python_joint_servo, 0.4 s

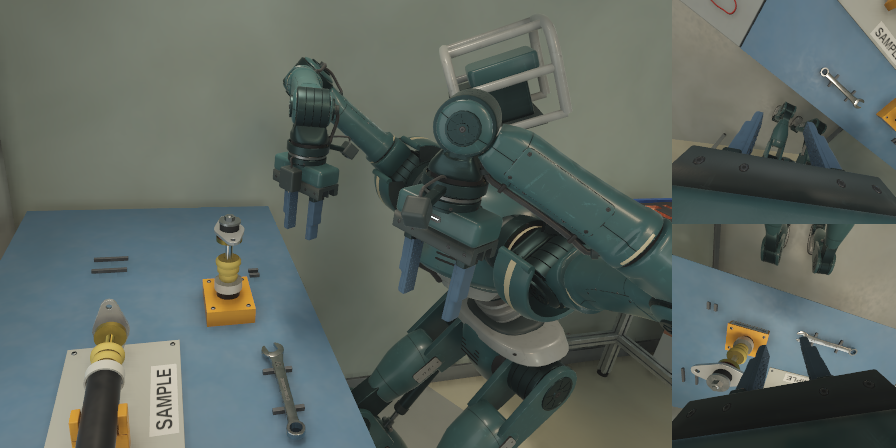R joints 129 20 -100 96 -54 90 50, 390 -33 215, 1 0 -100, -39 92 -1, 44. L joints 142 61 -104 102 -58 114 -117, 360 309 282, 1 -1 -100, 30 -95 1, 57. Torso joints 250. Base. Camera 706 734 603, -41 -81 -41, -91 40 10
right.servo_j([2.249, 0.341, -1.752, 1.671, -0.944, 1.578, 0.867])
right.gripper.move(0.044)
left.servo_j([2.475, 1.059, -1.820, 1.783, -1.010, 1.988, -2.044])
left.gripper.move(0.057)
torso.move(0.250)
base.move(0.000, 0.000, 0.000)

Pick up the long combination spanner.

right.servo_j([2.247, 0.289, -1.817, 1.651, -0.941, 1.502, 1.159])
